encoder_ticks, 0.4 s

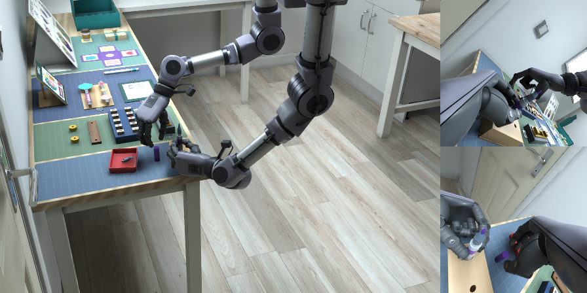R joints -13 3 92 -149 52 130, 368 -113 74, 0 0 -100, 79 62 0, 32, tips 15 23 124, 23 71 125, 5 71 126, -11 40 66, -27 37 59. L joints -11 -9 57 119 -56 -57, 299 -75 75, 14 -99 0, -99 -14 0, 10, tips 14 -33 124, 21 -57 125, 5 -57 125, -12 -43 56, -28 -40 51. Torso joints 707. Base. Camera 444 1184 854, -18 -83 -53, -98 21 1
1900,2086,3098,356,2640,3525,32,15,23,124,23,71,125,5,71,126,-11,40,66,-27,37,59,1924,1947,2691,3405,1415,1398,10,14,-33,124,21,-57,125,5,-57,125,-12,-43,56,-28,-40,51,707,0,0,2048

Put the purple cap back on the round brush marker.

1912,2076,3003,382,2569,3472,33,15,23,124,23,71,125,5,71,126,-11,40,65,-27,37,59,1925,1947,2689,3406,1415,1396,0,18,-65,111,19,-38,116,5,-43,117,-12,-42,56,-27,-40,51,707,0,0,2048
